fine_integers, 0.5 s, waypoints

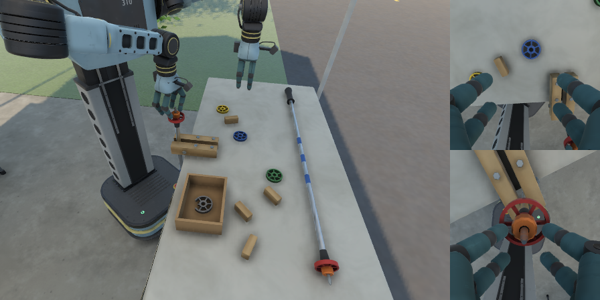R 312 17 929, 0 0 -100, 20 -98 0, 34, tips 18 -25 131, 19 26 131, -19 25 131, -19 -25 131. L 443 250 1009, 0 0 -100, 52 -85 0, 67, tips 19 41 131, 19 -42 131, -19 -41 131, -19 41 131. Base. Camera 881 -393 1399, -45 57 -69, 75 66 6
31200,1685,92900,31234,3121,-66,3447,1811,-2508,13141,1857,2558,13063,-1857,2523,13117,-1857,-2513,13108,44325,24997,100912,30210,8565,-17,6652,1871,4109,13100,1857,-4164,13074,-1857,-4088,13105,-1857,4085,13078,0,0,0

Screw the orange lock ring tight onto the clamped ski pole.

31315,1808,92917,31272,2679,-87,719,1907,-754,12653,1857,485,12497,-1857,367,12531,-1857,-356,12522,44330,24982,100919,30201,8458,70,6675,1870,4092,13134,1857,-4244,13062,-1857,-4098,13104,-1857,4238,13065,14,-30,-2
